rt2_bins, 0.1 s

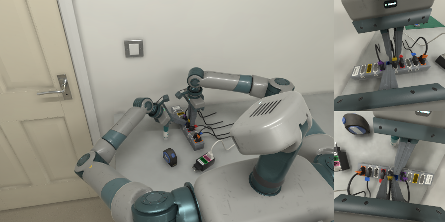R 657 -65 888, 0 -1 -100, 99 12 0, 12. L 675 -27 877, 9 -77 -63, -99 -12 -1, 0. Base. Camera -206 301 1741, 74 -20 -65, -25 -97 2

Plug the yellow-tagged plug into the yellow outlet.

0 128 130 140 128 128 128 254 128 128 128 128 128 128 255 128 128 128
